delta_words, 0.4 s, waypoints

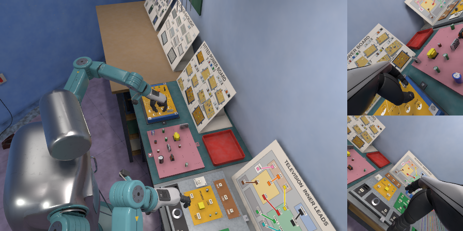R 4 796 296, 0 100 0, 96 0 28, 96, tips 15 -12 123, 21 106 124, 4 106 125. L -38 991 871, 7 100 1, -100 7 -5, 10, tips 15 -28 124, 16 -65 125, 7 -42 73. Base. Camera 1916, 3 76 65, 100 -3 0

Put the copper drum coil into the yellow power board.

R right 0 L left 17 down 6 near 162 cw 16 tipleft 1 open 1t500500500i500500500m499499501 B500500500
